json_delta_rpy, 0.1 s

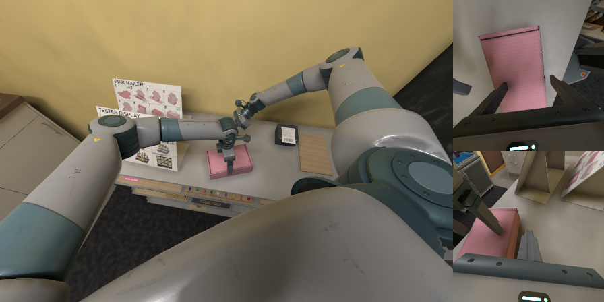R 602 -252 975, 5 70 -71, 95 -25 -19, 0. L 454 -197 958, 1 0 -100, -97 24 -1, 117. Base. Head -26 57. Camera 119 -33 1649, 48 -23 -84, -44 -90 0

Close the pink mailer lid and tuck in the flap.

{"right": {"position": {"x": -0.6, "y": -5.5, "z": 10.9}}, "left": {"position": {"x": -0.2, "y": -0.5, "z": -0.9}}}
